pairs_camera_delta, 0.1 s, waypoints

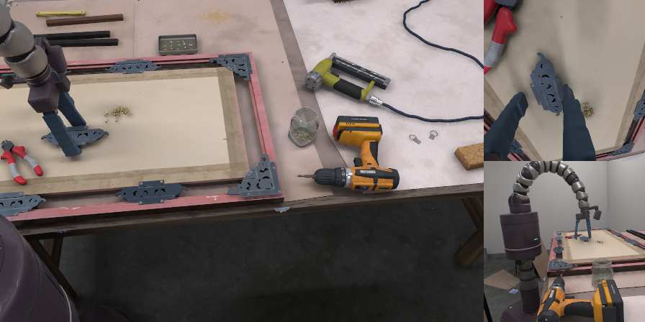R -439 -98 1144, 15 53 83, -13 -83 55, 87. Camera 1697, 3 -62 -78

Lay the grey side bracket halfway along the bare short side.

position x=+0 y=-1 z=+0 rotation rx=-0.2 ry=+0.6 rz=+0.6 grip=-32
